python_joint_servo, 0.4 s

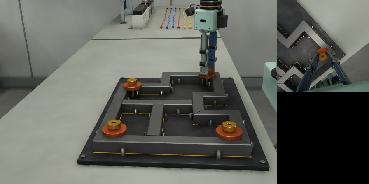R joints -16 28 -75 136 41 45 120, 240 -241 925, 1 1 -100, -48 -88 -2, 38. Torso joints 349. Base. Camera 318 793 1251, 13 -92 -37, -99 -13 -5
arm.servo_j([-0.284, 0.483, -1.309, 2.372, 0.718, 0.779, 2.087])
arm.gripper.move(0.038)
torso.move(0.349)
base.move(0.000, 0.000, 0.000)

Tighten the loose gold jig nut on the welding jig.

arm.servo_j([-0.142, 0.328, -1.103, 2.368, 0.491, 0.686, 1.396])
